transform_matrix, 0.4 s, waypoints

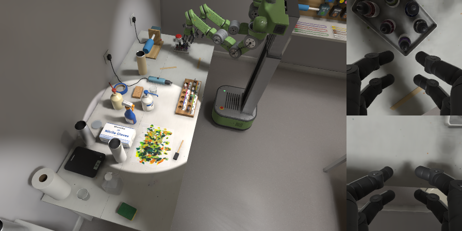R 509 -208 90, 2 1 -100, 99 10 3, 28, tips 19 -22 147, 18 22 147, -18 22 147, -18 -22 147. L 592 -38 118, 0 0 -100, -70 -71 0, 28, tips 18 22 147, 18 -22 146, -18 -21 146, -18 22 147. Base. Camera 312 1610 1328, 14 -56 -82, -97 -25 1
right matrix: -0.104 0.994 0.025 0.509 0.995 0.104 0.014 -0.208 0.012 0.026 -1.000 0.090; gripper: 0.028; thumb: 0.019 -0.022 0.147; index: 0.018 0.022 0.147; middle: -0.018 0.022 0.147; ring: -0.018 -0.022 0.147
left matrix: 0.711 -0.703 -0.003 0.592 -0.703 -0.711 0.002 -0.038 -0.003 0.001 -1.000 0.118; gripper: 0.028; thumb: 0.018 0.022 0.147; index: 0.018 -0.022 0.146; middle: -0.018 -0.021 0.146; ring: -0.018 0.022 0.147
base: 0.000 0.000 0.000

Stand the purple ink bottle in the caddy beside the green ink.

right matrix: -0.104 0.994 0.025 0.509 0.995 0.104 0.013 -0.208 0.011 0.026 -1.000 0.090; index: 0.018 0.023 0.146; middle: -0.018 0.022 0.146; ring: -0.018 -0.022 0.146
left matrix: 0.711 -0.704 0.002 0.590 -0.704 -0.711 0.004 -0.037 -0.001 -0.004 -1.000 0.070; index: 0.018 -0.022 0.147; middle: -0.018 -0.022 0.147
